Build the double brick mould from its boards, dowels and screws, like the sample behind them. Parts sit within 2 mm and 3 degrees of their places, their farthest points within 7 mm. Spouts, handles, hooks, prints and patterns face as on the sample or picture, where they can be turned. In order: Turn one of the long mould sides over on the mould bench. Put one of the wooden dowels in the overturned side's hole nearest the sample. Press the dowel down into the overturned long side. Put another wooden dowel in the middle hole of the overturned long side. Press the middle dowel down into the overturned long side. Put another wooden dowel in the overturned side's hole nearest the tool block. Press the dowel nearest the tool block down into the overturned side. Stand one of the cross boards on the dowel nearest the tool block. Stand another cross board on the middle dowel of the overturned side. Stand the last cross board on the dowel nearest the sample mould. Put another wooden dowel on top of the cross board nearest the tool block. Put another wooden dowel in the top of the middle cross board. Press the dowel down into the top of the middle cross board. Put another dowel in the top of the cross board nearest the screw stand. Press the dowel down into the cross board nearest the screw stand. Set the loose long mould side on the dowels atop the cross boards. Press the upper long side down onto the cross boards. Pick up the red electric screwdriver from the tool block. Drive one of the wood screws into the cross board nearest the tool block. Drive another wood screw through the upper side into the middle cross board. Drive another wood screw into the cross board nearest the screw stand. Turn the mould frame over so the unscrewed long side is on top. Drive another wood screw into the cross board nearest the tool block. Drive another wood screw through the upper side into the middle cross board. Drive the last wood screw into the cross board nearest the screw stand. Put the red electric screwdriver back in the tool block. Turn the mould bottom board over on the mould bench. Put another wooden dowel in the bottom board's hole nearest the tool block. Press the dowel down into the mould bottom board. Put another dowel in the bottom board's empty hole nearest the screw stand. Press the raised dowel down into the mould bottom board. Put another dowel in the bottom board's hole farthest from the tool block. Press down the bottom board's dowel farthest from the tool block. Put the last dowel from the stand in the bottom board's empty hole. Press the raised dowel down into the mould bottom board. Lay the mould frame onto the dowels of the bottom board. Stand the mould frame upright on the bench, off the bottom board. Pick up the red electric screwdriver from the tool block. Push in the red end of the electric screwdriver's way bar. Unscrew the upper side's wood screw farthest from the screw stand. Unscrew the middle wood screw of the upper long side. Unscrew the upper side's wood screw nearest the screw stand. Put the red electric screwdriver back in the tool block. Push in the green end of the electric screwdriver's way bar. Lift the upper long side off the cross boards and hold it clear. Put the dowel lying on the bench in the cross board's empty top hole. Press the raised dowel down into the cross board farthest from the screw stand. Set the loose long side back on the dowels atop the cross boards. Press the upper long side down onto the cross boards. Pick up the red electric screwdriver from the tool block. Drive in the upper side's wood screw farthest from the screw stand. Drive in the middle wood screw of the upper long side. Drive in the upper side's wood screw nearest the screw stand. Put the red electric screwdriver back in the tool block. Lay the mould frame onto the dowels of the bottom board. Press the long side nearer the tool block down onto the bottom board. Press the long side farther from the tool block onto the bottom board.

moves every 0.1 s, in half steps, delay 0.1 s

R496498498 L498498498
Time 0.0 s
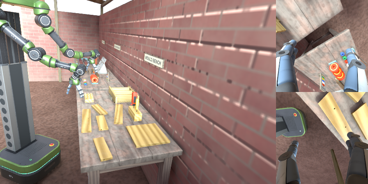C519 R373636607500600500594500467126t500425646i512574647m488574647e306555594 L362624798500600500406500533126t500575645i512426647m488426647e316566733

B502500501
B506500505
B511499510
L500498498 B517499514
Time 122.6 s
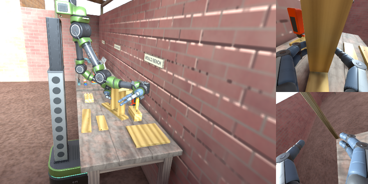C519 R486599495430531436456552573094t500444645i512555647m488555646e437585577 L453653646560516422421500439068t500541644i512456646m488456646e359599700

L496520502
L496520502
L496518502
L496512502
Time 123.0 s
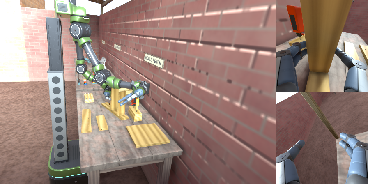C519 R485599495430531436456552573094t500444645i512555647m488555646e437585577 L453655646560515421420501439068t500541644i512456646m488456646e361599701

L496502502
L496492502
L496490502
hold
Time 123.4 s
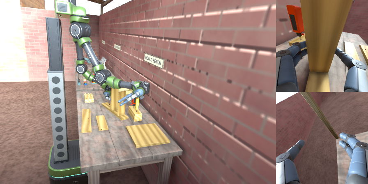C519 R486599495430531436456552573094t500444645i512555647m488555646e438585577 L453655646560516422421500439068t500541644i512456646m488456646e360599701

L496492502
hold
R494496500
hold
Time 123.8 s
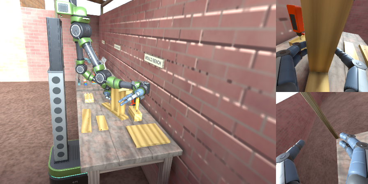C519 R486599495430531436456552573094t500444645i512555647m488555646e437585577 L452654647560517422421500439068t500541644i512456646m488456646e359600701

hold
L498498502500500500500
hold
hold
hold
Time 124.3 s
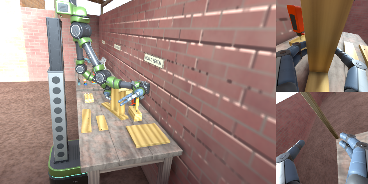C519 R486599495430531436456552573094t500444645i512555647m488555646e437585577 L452654647560517422421500439068t500541644i512456646m488456646e359599701

Lt500468492i500527496m500527496
Lt500486498i500511499m500511499
Lt500501500i500499500m500499500
Lt500502500i500498500m500498500
Lt500503500i500497500m500497500
L496500500t500503500i500497500m500497500
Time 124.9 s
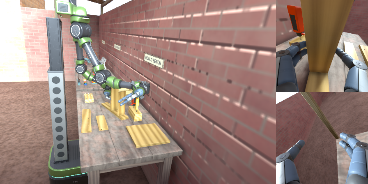C519 R486599495430531436456552573094t500444645i512555647m488555646e437585577 L452654647560517422421500439073t500543644i512454646m488454646e359599701

Lt500512500i500490500m500491500
Lt500513501i500492500
Lt500510501m500494500
Lm500498500
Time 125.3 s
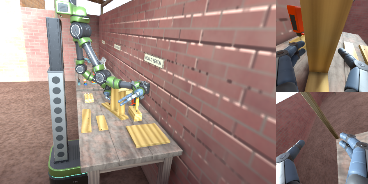C519 R486599495430531436456552573094t500444645i512555647m488555646e437585577 L452654647560517422421500439092t500554645i512446646m488446647e359599701

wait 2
Lt500499500
L489496513
L480490527
L471476544
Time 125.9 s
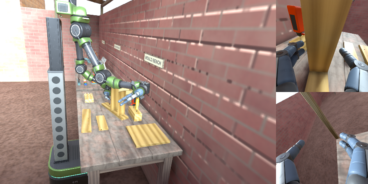C519 R486599495430531436456552573094t500444645i512555647m488555646e437585577 L452654648560517422421500439094t500556645i512445646m488445647e359599701

L467460554500498498500
L479434553500494498500
L495410548500490500500
L506390542498488500500
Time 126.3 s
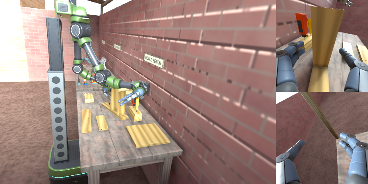C519 R486599495430531436456552573094t500444645i512555647m488555646e437585577 L448646656562517423422500438094t500556645i512445646m488445647e351599700

L510384541498488500500
L512382541498488498500
L512380541500488498500
L512382541500488498500
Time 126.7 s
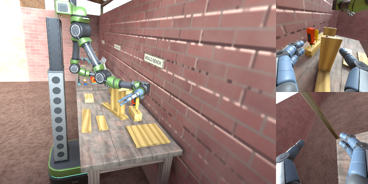C519 R486599495430531436456552573094t500444645i512555647m488555646e437585577 L450624664568517428427500431094t500556645i512445646m488445647e342599698

L510382539498488498500
L510382539498488498500
L510384539498488500500
L508414530
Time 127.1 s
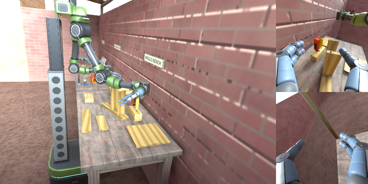C519 R486599495430531436456552573094t500444645i512555647m488555646e437585577 L453603671573517433432500426094t500556645i512445646m488445647e342599696

L503452518
L500484506500498498500
L498496502
hold
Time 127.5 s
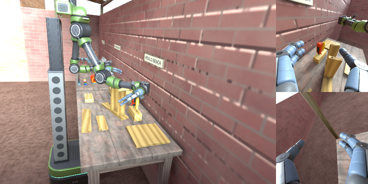C519 R486599495430531436456552573094t500444645i512555647m488555646e437585577 L454597673574517435434500425094t500556645i512445646m488445647e342599696

hold
B499504507
B497513520
B493524536
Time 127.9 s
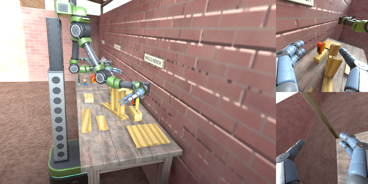C519 R487600497430531435455551573094t500444645i512555647m488555646e437585578 L453597675575517436435500424094t500556645i512445646m488445647e342599697

B490533550
B488540561
B487544567
B486545568
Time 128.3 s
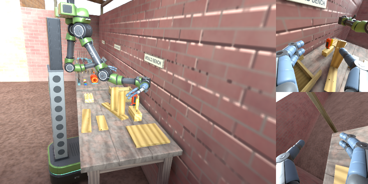C519 R499599534442531425444552565094t500444645i512555647m488555646e437586601 L436597704584516449448500415094t500556645i512445646m488445647e326599705

B486542565
L500498492500500500500 B488537558
B491529548
B494520533
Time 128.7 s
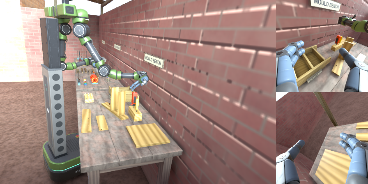C519 R504598577457531415433552553094t500444645i512555647m488555646e431585633 L411597732592516465465500406094t500556645i512445646m488445647e302599714

B497510516
hold
hold
hold
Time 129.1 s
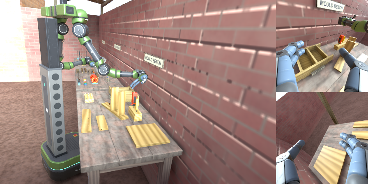C519 R505599587460531413431552550094t500444645i512555647m488555646e429585643 L405597738594516469469500405094t500556645i512445646m488445647e294599715

hold
hold
hold
hold
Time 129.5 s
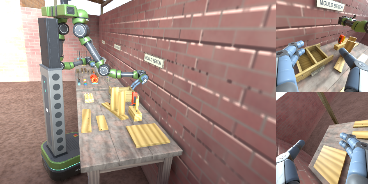C519 R505599586460531414431552550094t500444645i512555647m488555646e429585642 L406597737594516469469500405094t500556645i512445646m488445647e294599715

hold
hold
R458516494501510488500t500501500i500499500m500498500
R417534491505522478500t500507501i500495501m500494501
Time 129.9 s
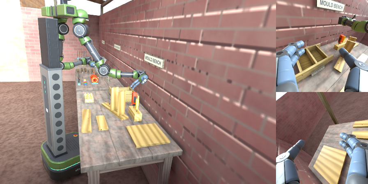C519 R505599586460531414431552550094t500444645i512555647m488555646e429585642 L406597737594516469469500405094t500556645i512445646m488445647e294599715

R387546489506530468500t500502500i500498500m500498500
R385548489506532466500t500507500i500495500m500494500
R389550488504532466500t500498500i500501500m500501500
R395552488504532468500t500498500
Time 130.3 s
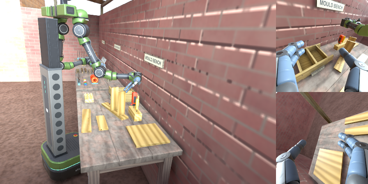C519 R487608584453542422451561562085t500449646i512551647m488550646e419590641 L406597737594516469469500405094t500556645i512445646m488445647e294599715

R401552490506532468500i500502500m500503500
R405552490506532468500
R409552491506532466500
R413552491506532466500
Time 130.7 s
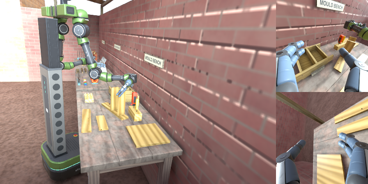C519 R470617583449554433476566571089t500446646i512553647m488553647e409594640 L406597737594516469469500405094t500556645i512445646m488445647e294599715

R419550491506532466500
R423552490506532468500
R427552492506532468500
R432552494506532468500
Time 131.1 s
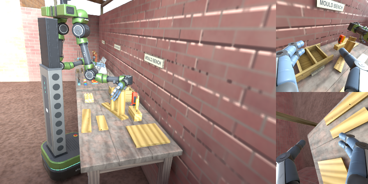C519 R456627581450567445504565576090t500446646i512553647m488553647e401597639 L406597737594516469469500405094t500556645i512445646m488445647e294599715

R438552494506532466500
R442552495506532466500
R448554495506532466500
R450554495506532468500
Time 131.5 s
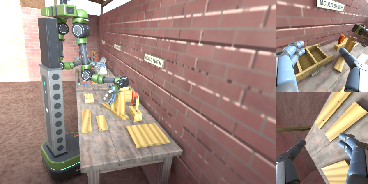C519 R446637581456579457532559574090t500446646i512553647m488553647e393598638 L406597737594516469469500405094t500556645i512445646m488445647e294599715

R456554495506532468500
R460554496506532468500
R466554498506530466500
R470554498506530466500
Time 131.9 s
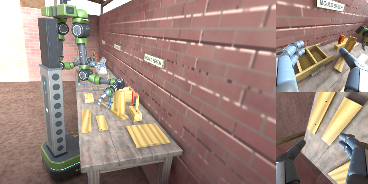C519 R439647580465588468556547568090t500446646i512553647m488553647e388599639 L406597738594516469469500405094t500556645i512445646m488445647e295599715

R474554498506530466500
R478554499506532466500
R482556501506532466500
R488556501506532466500
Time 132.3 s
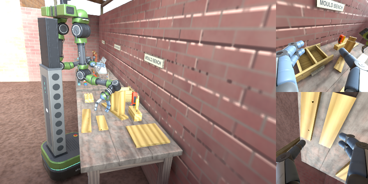C519 R435657580479595476576531557090t500446646i512553647m488553647e383599640 L406597738594516469469500405094t500556645i512445646m488445647e295599715

R494556500506532468500
R498556502506532468500
R504556502506530466500
R504552504504530468500
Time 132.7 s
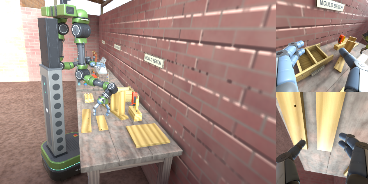C519 R435667580494598482590513541090t500446646i512553647m488553647e381600641 L406597737594516469469500405094t500556645i512445646m488445647e295599715

R504536502503520478500
R502518502501510488500
hold
hold
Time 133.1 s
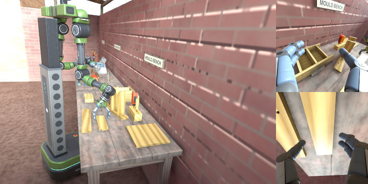C519 R436673581505599484595500531090t500446646i512553647m488553647e379600641 L406597737594516469469500405094t500556645i512445646m488445647e295599715

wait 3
R498498500
hold
hold
R498524500
R498546500
R498556500
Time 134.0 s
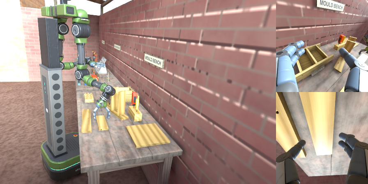C519 R436675581505599484595500531090t500446646i512553647m488553647e380600641 L406597738594516469469500405094t500556645i512445646m488445647e295599715

R498548500
R498530500
hold
hold
